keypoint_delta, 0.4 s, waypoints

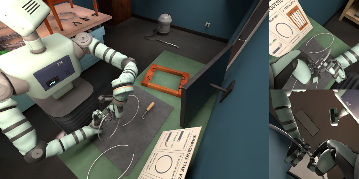R -134 540 292, 67 -57 -47, -44 -82 38, 0, tips 16 31 91, 16 43 92, 5 37 59. L -117 550 319, -66 69 30, -48 -69 53, 0, tips 15 -31 91, 16 -42 92, 5 -38 52. Base. Camera 834, 1 76 66, 100 -1 0

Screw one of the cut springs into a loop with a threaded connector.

R501499500502504497498497501t501504498i501495497m500500500 L500501500497496502501502498t504475481i505521480m500500500 B500500500
